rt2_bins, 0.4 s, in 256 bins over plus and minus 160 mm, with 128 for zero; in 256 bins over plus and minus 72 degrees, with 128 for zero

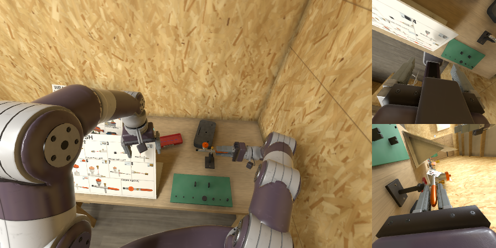R 481 -257 110, 25 97 1, 6 -2 100, 20. L 407 71 291, 0 0 -100, 0 -100 0, 94. Base. Camera 22 -16 811, 68 -12 -72, -17 -99 0

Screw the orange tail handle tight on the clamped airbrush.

0 127 128 130 101 47 139 200 128 128 128 128 128 128 0 128 128 128
